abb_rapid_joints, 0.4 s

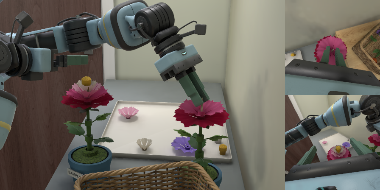R joints 94 35 -30 138 -109 66 21, 418 -35 351, 43 88 -21, 90 -42 10, 110. L joints 134 -3 -81 41 -99 69 18, 737 -41 272, 55 -28 -79, -46 -89 0, 18. Torso joints 362. Camera 741 -951 619, -14 93 -35, 99 15 0
T_ROB_R: MoveAbsJ [94.0,34.8,-29.8,137.9,-108.9,65.6,21.0], vmax, fine, tool0;
T_ROB_R: g_MoveTo 110.0;
T_ROB_L: MoveAbsJ [133.6,-2.7,-81.2,41.1,-98.9,69.0,18.2], vmax, fine, tool0;
T_ROB_L: g_MoveTo 18.2;
Set_torso [361.6];

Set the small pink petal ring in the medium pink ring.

T_ROB_L: MoveAbsJ [134.9,14.1,-81.0,68.8,-99.3,73.5,29.6], vmax, fine, tool0;
T_ROB_L: g_MoveTo 61.0;
